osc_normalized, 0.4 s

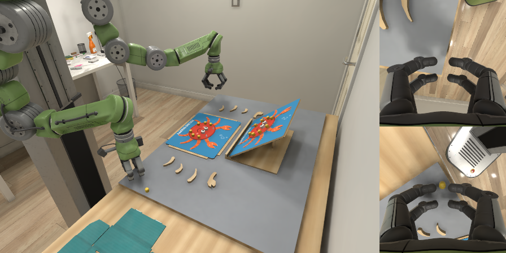R 277 -176 22, 0 0 -100, -62 78 0, 20, tips 18 -18 131, 18 17 131, -18 17 131, -18 -17 131. L 513 457 74, 1 0 -100, -98 21 -1, 19, tips 18 17 131, 18 -17 131, -18 -17 130, -18 17 130. Base. Camera 606 -741 580, -17 83 -53, 98 16 -6

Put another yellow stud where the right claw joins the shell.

[-0.001, -0.001, -0.056, 0.000, 0.000, 0.000, 0.69, 0.000, 0.000, 0.000, 0.000, 0.000, 0.000, 0.000, 0.000, 0.000, 0.000, 0.000, 0.000, 0.000, 0.000, 0.000, 0.000, 0.000, 0.000, 0.70, 0.000, 0.000, 0.000, 0.000, 0.000, 0.000, 0.000, 0.000, 0.000, 0.000, 0.000, 0.000, 0.000, 0.000, 0.000]
